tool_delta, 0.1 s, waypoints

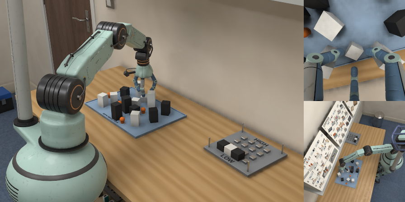R -59 831 1811, 0 100 7, 14 -7 99, 54, tips 0 -35 147, 30 17 146, -30 17 146. Base. Camera 897, -1 44 90, 100 3 0

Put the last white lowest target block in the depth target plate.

R500499528500500500499t500500500i500500500m501500500 B500500500
